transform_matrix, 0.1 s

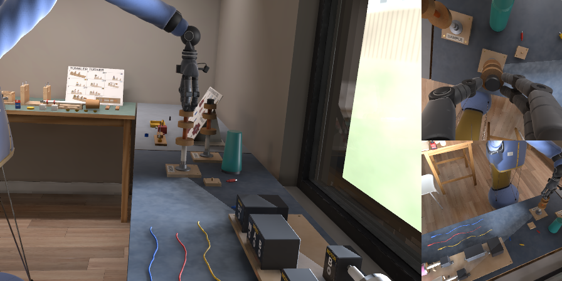R 871 -56 281, 1 0 -100, 20 -98 0, 37, tips 0 -30 177, 15 29 178, -15 29 179. Base. Camera 684 -1747 529, 17 96 -22, 99 -15 7
matrix: 0.980 0.199 0.007 0.871 0.199 -0.980 0.002 -0.056 0.007 -0.001 -1.000 0.281; gripper: 0.037; thumb: 0.000 -0.030 0.177; index: 0.015 0.029 0.178; middle: -0.015 0.029 0.179
base: 0.000 0.000 0.000

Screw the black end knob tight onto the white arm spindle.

matrix: 0.809 0.588 0.004 0.870 0.588 -0.809 0.006 -0.056 0.007 -0.002 -1.000 0.281; middle: -0.015 0.029 0.178
